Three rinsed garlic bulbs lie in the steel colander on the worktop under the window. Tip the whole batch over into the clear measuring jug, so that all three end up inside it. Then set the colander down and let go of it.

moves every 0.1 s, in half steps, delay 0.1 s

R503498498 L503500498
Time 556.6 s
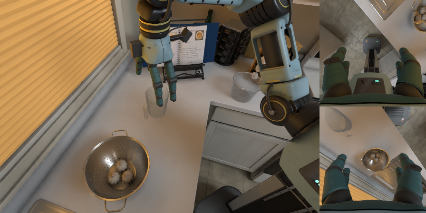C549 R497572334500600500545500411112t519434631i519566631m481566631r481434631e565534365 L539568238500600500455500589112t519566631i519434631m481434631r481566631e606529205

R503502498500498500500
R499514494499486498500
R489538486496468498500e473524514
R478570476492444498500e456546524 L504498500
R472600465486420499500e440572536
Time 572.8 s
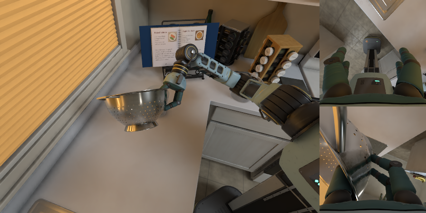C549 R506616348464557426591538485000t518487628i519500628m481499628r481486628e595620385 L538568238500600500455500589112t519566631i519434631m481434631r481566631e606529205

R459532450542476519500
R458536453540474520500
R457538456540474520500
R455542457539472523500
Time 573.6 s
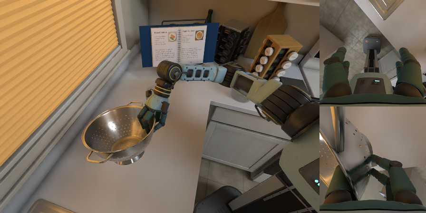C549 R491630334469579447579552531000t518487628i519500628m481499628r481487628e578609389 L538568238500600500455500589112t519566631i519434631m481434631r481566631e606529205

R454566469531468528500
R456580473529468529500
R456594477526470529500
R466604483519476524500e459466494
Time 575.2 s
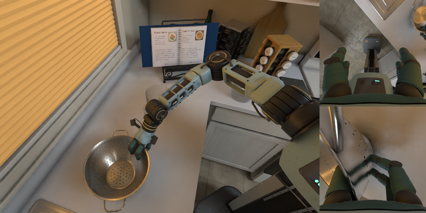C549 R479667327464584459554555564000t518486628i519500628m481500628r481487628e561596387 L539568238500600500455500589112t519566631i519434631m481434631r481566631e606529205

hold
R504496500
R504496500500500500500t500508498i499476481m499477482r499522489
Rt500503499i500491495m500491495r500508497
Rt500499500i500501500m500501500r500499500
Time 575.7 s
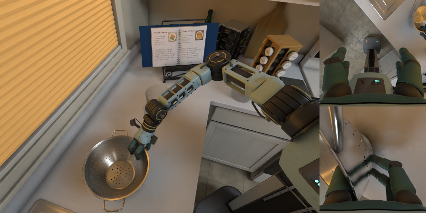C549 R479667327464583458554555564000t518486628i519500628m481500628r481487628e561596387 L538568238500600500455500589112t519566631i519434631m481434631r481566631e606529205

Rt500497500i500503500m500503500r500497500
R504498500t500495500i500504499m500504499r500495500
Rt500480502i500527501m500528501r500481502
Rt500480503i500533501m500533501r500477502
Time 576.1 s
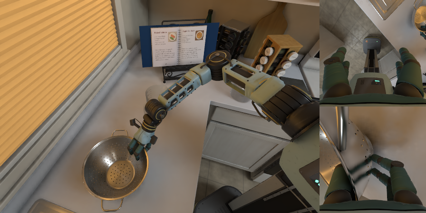C549 R479666327465584458554555564005t518484628i519504629m481503628r481484628e561595387 L539568238500600500455500589112t519566631i519434631m481434631r481566631e606529205

Rt500486502i500526501m500525502r500476501
Rt500498501i500511501m500511501r500482500
Rr500496501
Rr500507501
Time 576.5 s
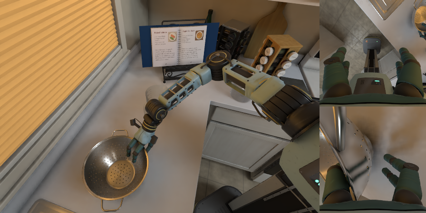C549 R479667327464583458554555564050t518466631i519532630m481531630r481460630e561596387 L539568239500600500455500589112t519566631i519434631m481434631r481566631e606529205

Rr500511500
Rr500509500
Rt500504499i500494499m500495499r500503499
R504494500t500506500i500491499m500491499r500504500
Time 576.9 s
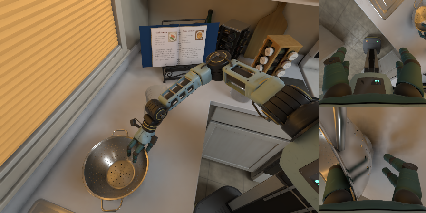C549 R479667327464583458554555564047t518468631i519531631m481531631r481466631e561596387 L539568238500600500455500589112t519566631i519434631m481434631r481566631e606529205

R508480505t501500500i500498500m500498500r500499500
R512462509t500488501i500512501m500512501r500490501
R519440516t500480501i500522501m500522501r500484501
R523422523t500482500i500520500m500521500r500485500
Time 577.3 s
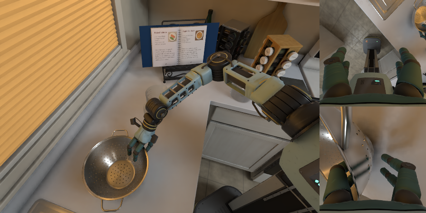C549 R479665328464583458554555564043t519469631i519528631m481528631r481466631e563597388 L538568238500600500455500589112t519566631i519434631m481434631r481566631e606529205

R529402529
R531390533
R532386534
R531390533m500501500
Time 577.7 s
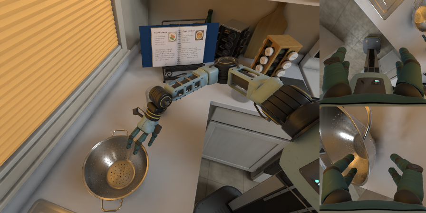C549 R483651332464583458554555563079t519452631i519547631m481548631r481452631e571603389 L539568238500600500455500589112t519566631i519434631m481434631r481566631e606529205

R527402530i500501500
R523418523
R518444515
hold
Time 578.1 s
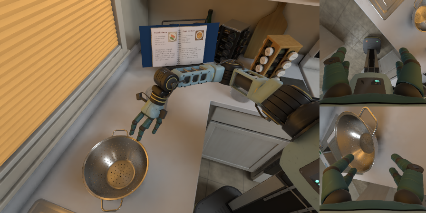C549 R487636337464583458554555563081t519451631i519548631m481549631r481452631e576606390 L539568238500600500455500589112t519566631i519434631m481434631r481566631e606529205

hold
hold
hold
hold
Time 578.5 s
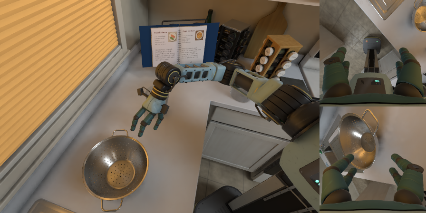C549 R488632338464583458554555564081t519451631i519548631m481549631r481452631e576606390 L539568238500600500455500589112t519566631i519434631m481434631r481566631e606529205

hold
hold
hold
R502498499
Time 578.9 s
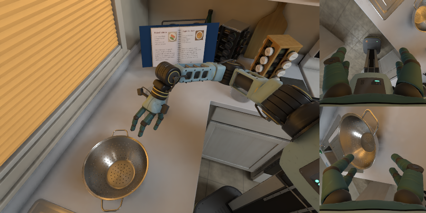C549 R488632338464583458554555564081t519451631i519548631m481549631r481452631e576606390 L539568238500600500455500589112t519566631i519434631m481434631r481566631e606529205

hold
hold
hold
hold
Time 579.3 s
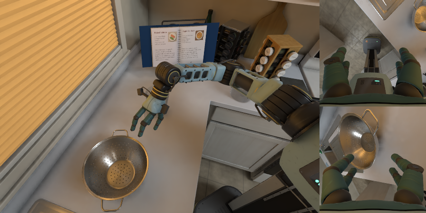C549 R488632338464583458554555564081t519451631i519548631m481549631r481452631e576606390 L539568238500600500455500589112t519566631i519434631m481434631r481566631e606529205

done
